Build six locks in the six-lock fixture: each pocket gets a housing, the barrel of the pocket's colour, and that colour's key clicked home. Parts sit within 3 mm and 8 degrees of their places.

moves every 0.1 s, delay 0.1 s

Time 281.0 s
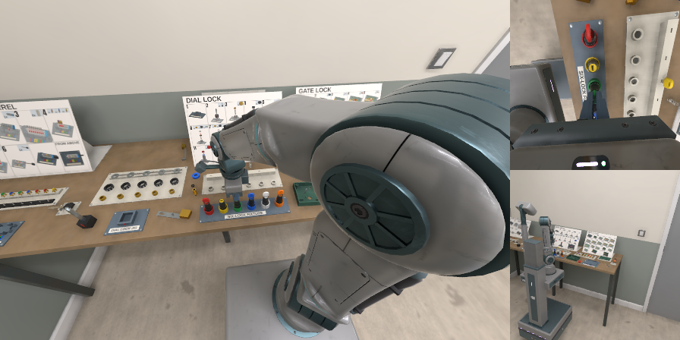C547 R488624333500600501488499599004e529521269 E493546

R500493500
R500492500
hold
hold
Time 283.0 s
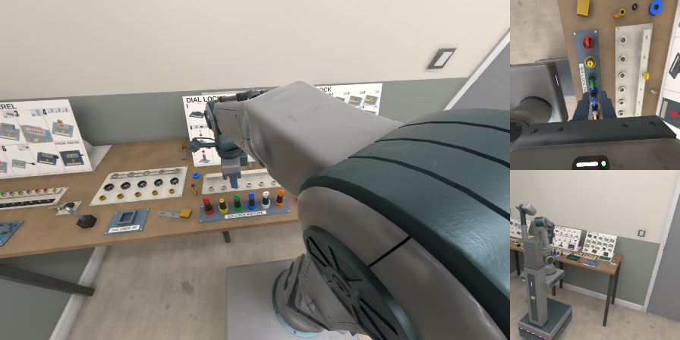C547 R488602337500600501488499599020e526521260 E493546

R497487534
R495496543
R495501549501501500500
R495509547
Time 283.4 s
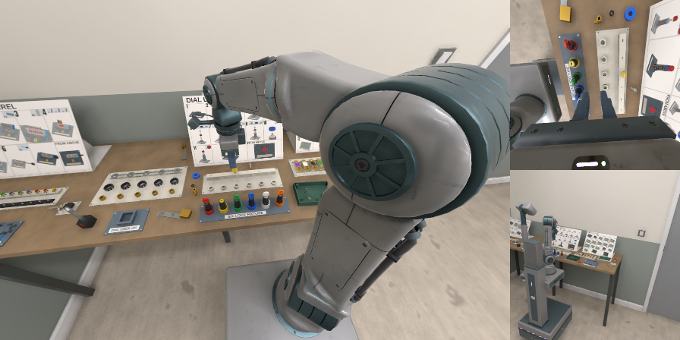C547 R486599355500600501488499599020e536522284 E493546

R494518542
R495528534
R497538527
R498544517
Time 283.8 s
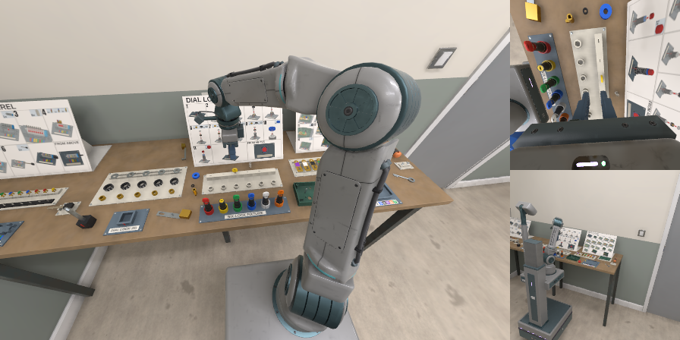C547 R484611370500600501489499599020e541529306 E493546

R499546510
R500540505
R501531502
R500522499
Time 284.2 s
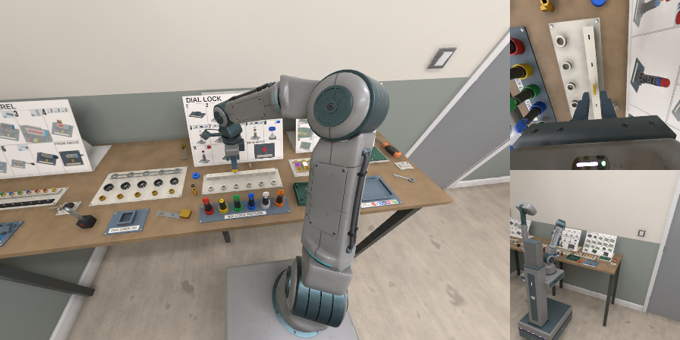C547 R484628373500600501489499599020e541533315 E493546

R500514499
R500507500
R500502500
hold
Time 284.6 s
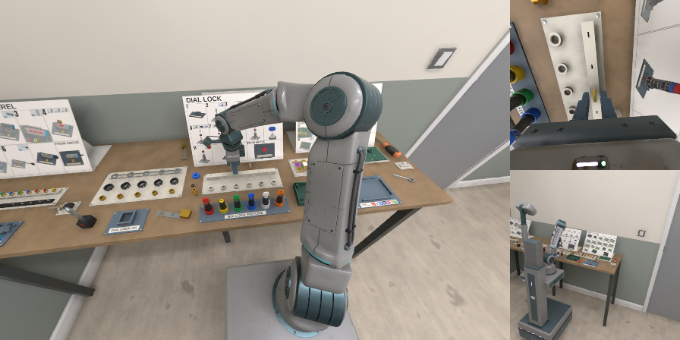C547 R484632373500600501489499599020e540534317 E493546

hold
R500499500500500500480
hold
R500500500
hold
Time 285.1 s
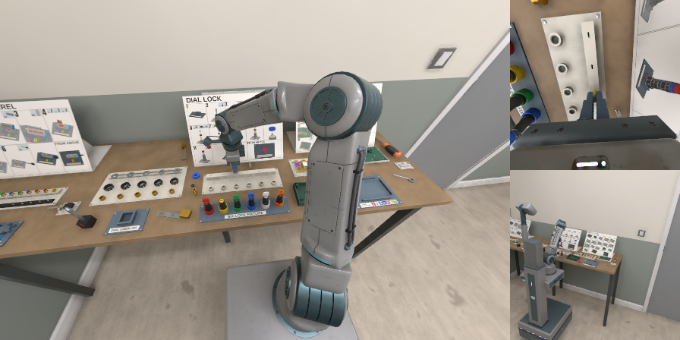C547 R484632373500600501489499599005e540534317 E493546

R500496500
R500489500
R500476499
R500462498
R499457492e503489480
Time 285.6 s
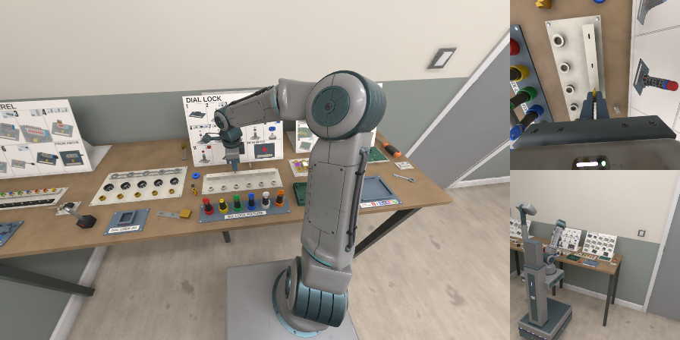C547 R483624372500600502489498599004e540532312 E493546

R498461485
R496472476
R493486466
R491496457500500500500
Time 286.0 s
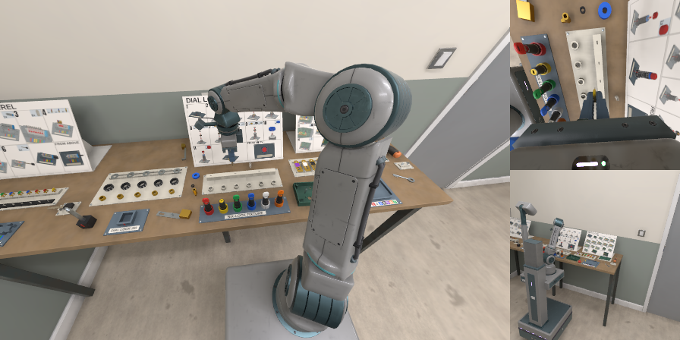C547 R482610365500600502489498599004e539526300 E493546

R490499452
R491500450
R491501452
R492502459
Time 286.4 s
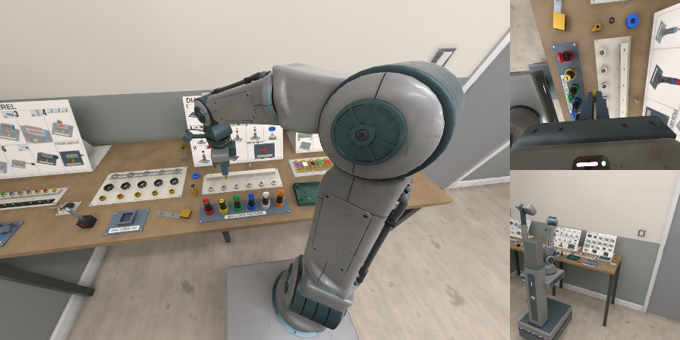C547 R478609344500600502489498599004e533521278 E493546

R494502469
R496504480
R499507491
R500507498500499500500
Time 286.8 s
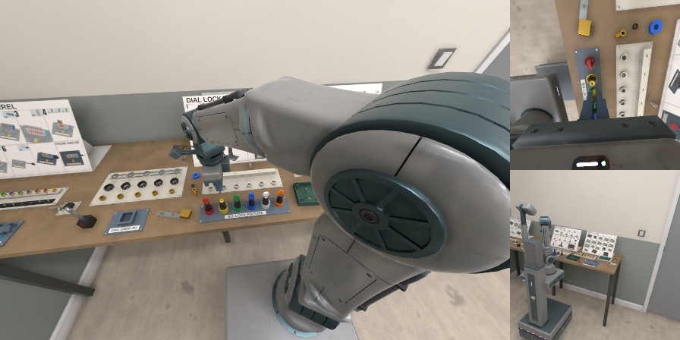C547 R475611332500600502489498599004e529521269 E493546

R500504500
hold
hold
hold
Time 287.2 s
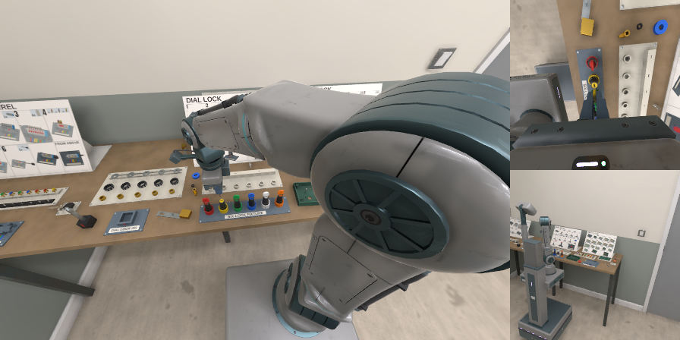C547 R475612332500600502488498599004e529521269 E493546

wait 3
R500504499
R500509499
R500512499
R500511500
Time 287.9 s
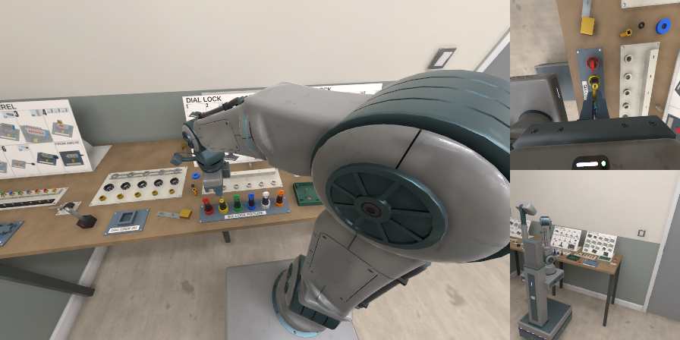C547 R475616332500600502488498599004e530521271 E493546

R500509500
R500506500
R500504501
R500503500
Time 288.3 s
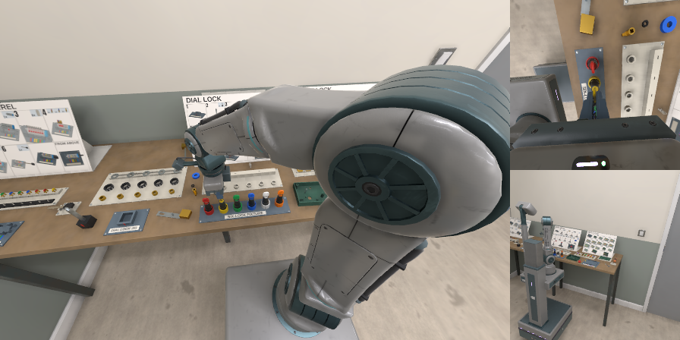C547 R475619332500600502488498599004e531521274 E493546

hold
hold
hold
R500504500
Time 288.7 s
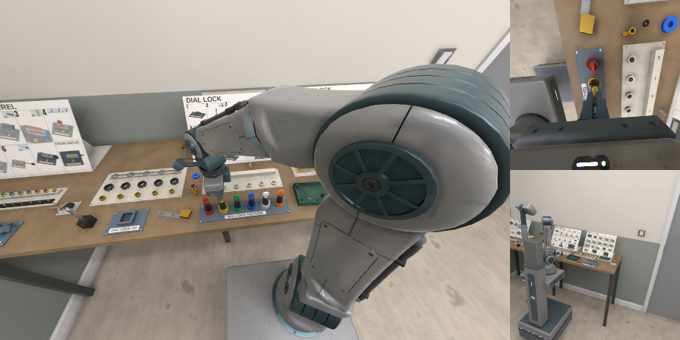C547 R475619332500600502488498599004e531521274 E493546

R500508500
R500510500
R500510500
R500509500
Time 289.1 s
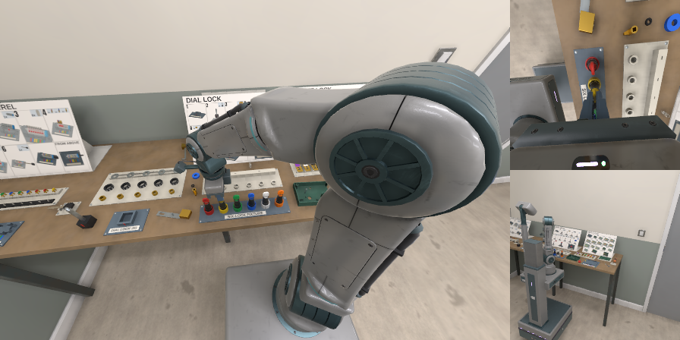C547 R475622332500600502488498599004e532521278 E493546

R500507501
R500504500
R500504500
hold
hold
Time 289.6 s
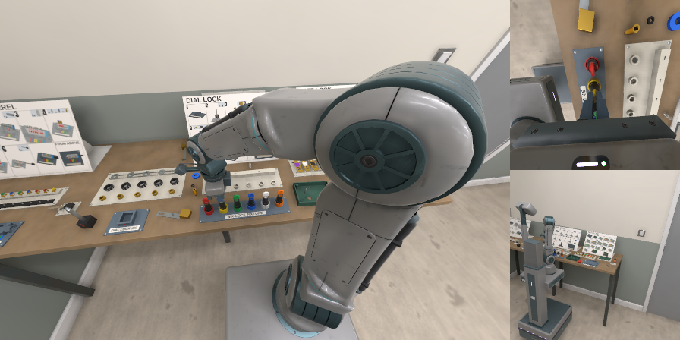C547 R475624332500600502488498599004e532521280 E493546

R500498500
R500492500
R500492500
hold
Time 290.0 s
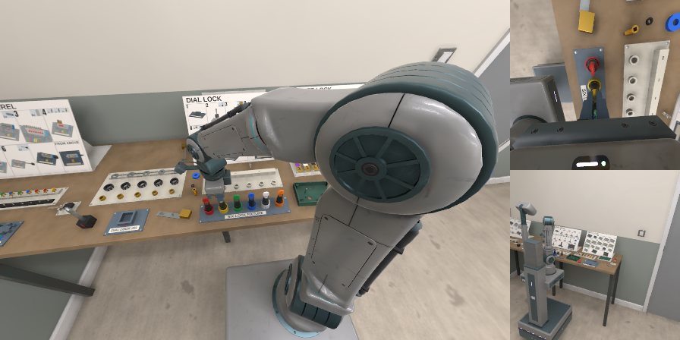C547 R475621332500600502488498599004e532521277 E493546

hold
hold
R500503500
R500506500
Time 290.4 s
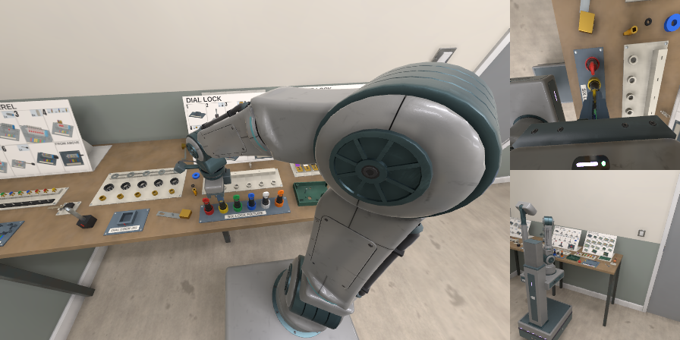C547 R475622332500600502488498599004e532521278 E493546

R500506500
R500504500500500500518
hold
hold
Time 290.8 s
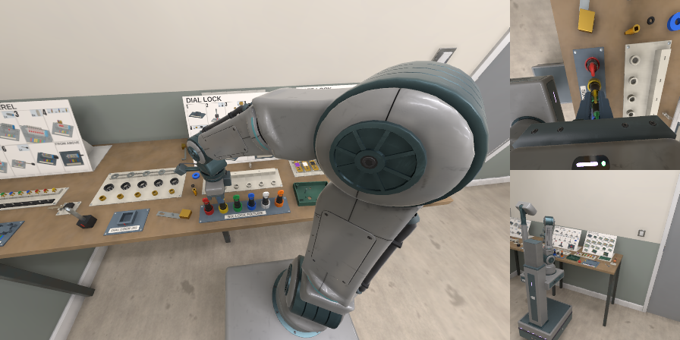C547 R475624332500600502488498599022e533521280 E493546

hold
R501499500
R501495500
R500489500
R500478500
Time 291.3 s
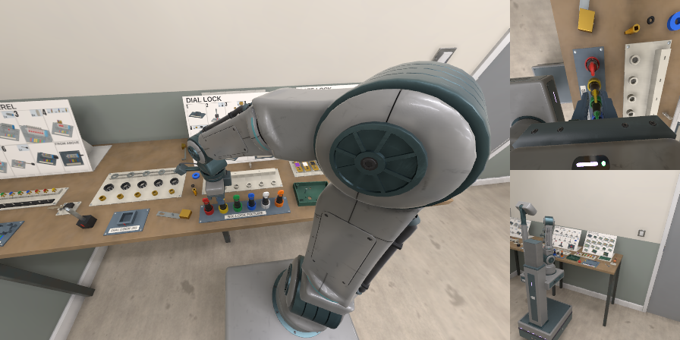C547 R476622332500600502488498599022e532521277 E493546

R500471500
R500470499e489500472
R500475499
R500482500
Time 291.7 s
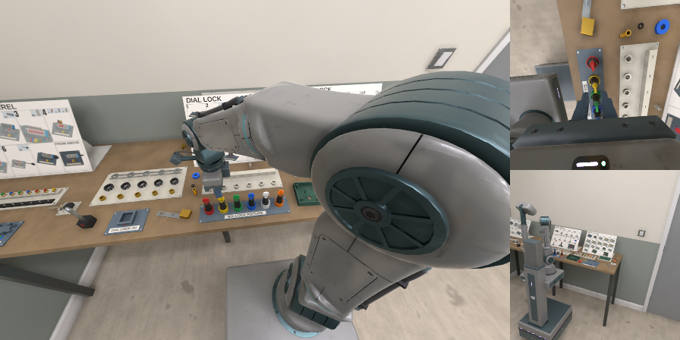C547 R475610332500600502488498599022e528521266 E493546

R500489500
R501495500
hold
hold
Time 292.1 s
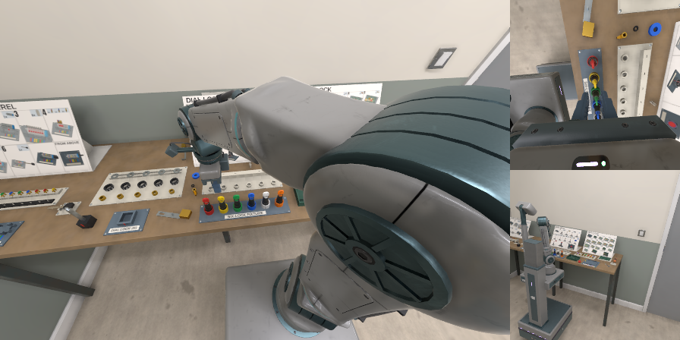C547 R476606332500600502488498599022e527521264 E493546

hold
hold
hold
hold
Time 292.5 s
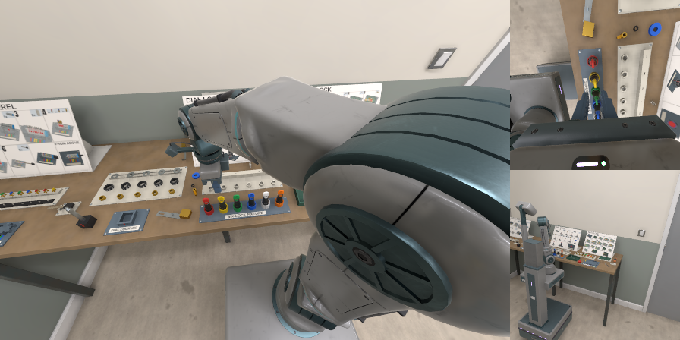C547 R476606332500600502488498599022e527521264 E493546

hold
hold
hold
hold
